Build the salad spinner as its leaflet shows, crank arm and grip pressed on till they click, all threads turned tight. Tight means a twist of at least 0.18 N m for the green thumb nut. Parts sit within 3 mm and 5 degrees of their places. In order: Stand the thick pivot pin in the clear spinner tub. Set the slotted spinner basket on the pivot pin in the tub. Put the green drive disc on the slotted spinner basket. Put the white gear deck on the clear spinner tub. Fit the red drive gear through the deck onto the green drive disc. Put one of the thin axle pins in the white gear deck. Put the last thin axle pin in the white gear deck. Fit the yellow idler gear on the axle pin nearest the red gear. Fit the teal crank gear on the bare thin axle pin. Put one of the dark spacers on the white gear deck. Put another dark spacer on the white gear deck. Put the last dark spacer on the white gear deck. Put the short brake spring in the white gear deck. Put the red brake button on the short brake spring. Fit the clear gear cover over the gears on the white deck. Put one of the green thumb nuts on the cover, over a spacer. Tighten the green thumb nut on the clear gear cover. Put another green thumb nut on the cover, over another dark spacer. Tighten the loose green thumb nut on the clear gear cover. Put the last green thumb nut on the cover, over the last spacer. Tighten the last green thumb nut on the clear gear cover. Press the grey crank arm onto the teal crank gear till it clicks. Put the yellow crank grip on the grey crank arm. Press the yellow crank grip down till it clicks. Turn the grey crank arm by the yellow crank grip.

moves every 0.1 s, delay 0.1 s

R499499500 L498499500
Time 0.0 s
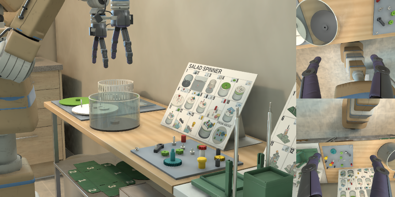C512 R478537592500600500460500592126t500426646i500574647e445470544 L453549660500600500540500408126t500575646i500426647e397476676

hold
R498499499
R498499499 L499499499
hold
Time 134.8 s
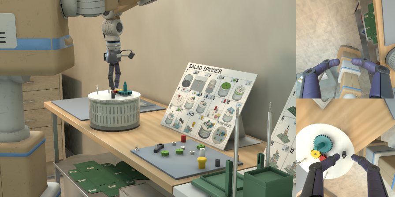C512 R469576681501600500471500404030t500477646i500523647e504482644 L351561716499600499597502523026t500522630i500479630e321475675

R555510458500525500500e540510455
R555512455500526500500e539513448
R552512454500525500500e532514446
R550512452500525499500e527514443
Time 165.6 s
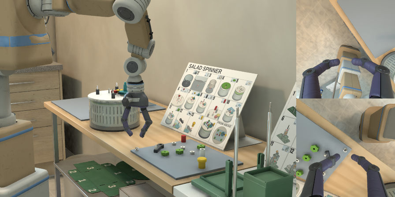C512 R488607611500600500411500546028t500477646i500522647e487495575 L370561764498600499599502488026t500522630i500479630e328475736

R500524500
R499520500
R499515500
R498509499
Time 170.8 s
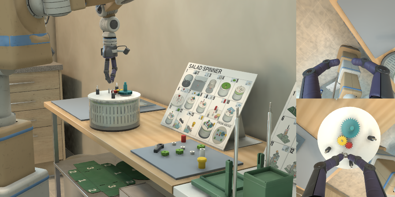C512 R457576711500600500472500404009t500487646i500513647e473483665 L370561765498600499599502488026t500522630i500479630e327475736

R496512504501498500500
hold
R500500498
hold
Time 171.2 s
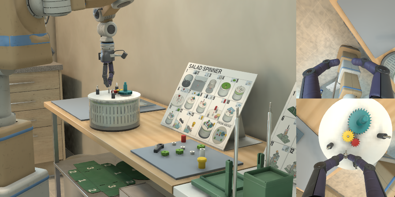C512 R456579713500600501474501404009t500487646i500513647e472485666 L371561764498600499599502488026t500522630i500479630e327475736

hold
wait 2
R500498498
hold
hold
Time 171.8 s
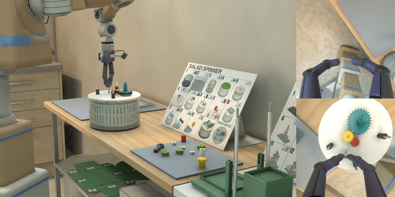C512 R456579713500600501473501404009t500487646i500513647e472485666 L370561765498600499599502488026t500522630i500479630e327475736

R499499498
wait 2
R498500499498500499500
R498502499
R499504498
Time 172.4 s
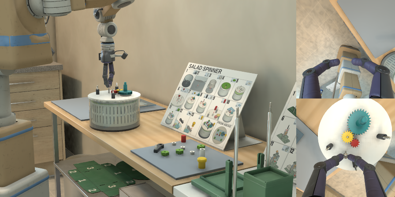C512 R456580712501600499474500404009t500487646i500513647e471485667 L371561764498600499599502488026t500522630i500479630e327475736

R499505498
R499507498
R499508499
R499509499
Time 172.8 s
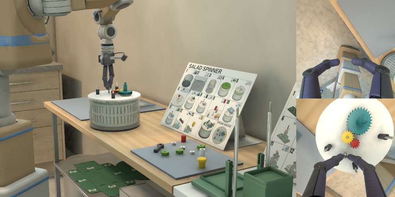C512 R456582712501600499473499404009t500487646i500513647e471487667 L370561765498600499599502488026t500522630i500479630e327475736

R499508499
hold
hold
hold
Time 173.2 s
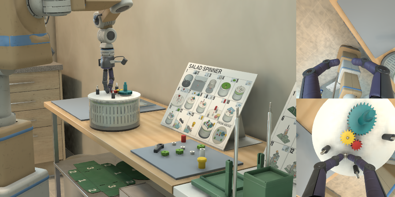C512 R456586712501600499474499404009t500487646i500513647e471489668 L370561765498600499599502488026t500522630i500479630e327475736

Rt500503499i500495498
Rt500501500i500499500
Rt500498500i500502500
Rt500496500i500504500
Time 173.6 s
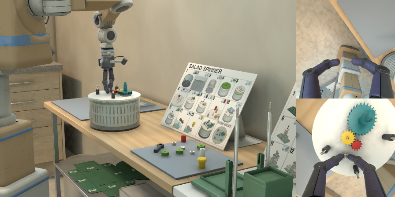C512 R456586712501600499473500404011t500486647i500514647e471489668 L370561765498600499599502488026t500522630i500479630e327475736

Rt500492499i500508499
hold
Ri500505500
Rt500499500
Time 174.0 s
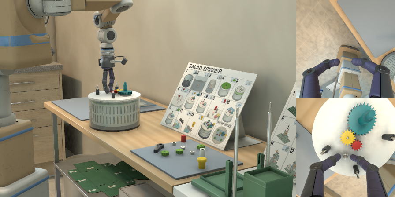C512 R456586712501600499473500404025t500478646i500521646e471489668 L370561765498600499599502488026t500522630i500479630e327475736

R499494498
R499486498
R506475494500502500500t500496500i500504500
R517466487500507500500
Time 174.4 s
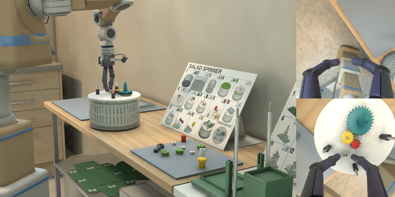C512 R457581712501600499472500404027t500478646i500522647e472486666 L370561765498600499599502488026t500522630i500479630e327475736

R531465476500511500500
R544471466500515500500
R550484460500517500500
R551498458500518500500e526499459
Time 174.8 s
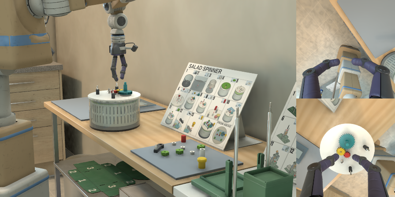C512 R474570699501600500454500411034t500475646i500525647e485480650 L370561764498600499599502488026t500522630i500479630e327475736

R549510457500518500500
R546519455499518500500
R543524455499517500500
R543527456500517499500
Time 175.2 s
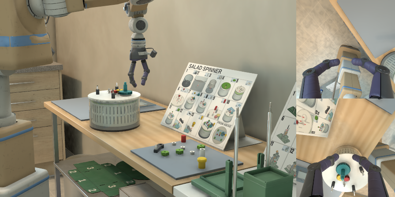C512 R494577681500600499432500426034t500475646i500525647e494484632 L371561764498600499599502488026t500522630i500479630e327475736

R542527455500517499500
R541527453500517499500
R539527453500517500500
R538528452501518500500
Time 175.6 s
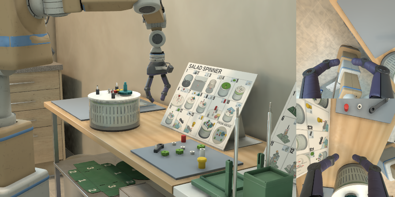C512 R512589662500600499416499445034t500475646i500525647e497491618 L371561764498600499599502488026t500522630i500479630e327475736

R538528450501518499500
R536526451500517499500
R531523456500515499500
R523517467500511499500
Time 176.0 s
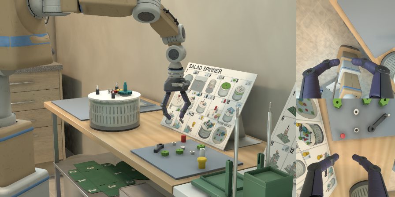C512 R528601642499600500405499468034t500475646i500525647e497498610 L371561764498600499599502488026t500522630i500479630e327475736

R514510478500507499500
R505502491
R500499498
hold
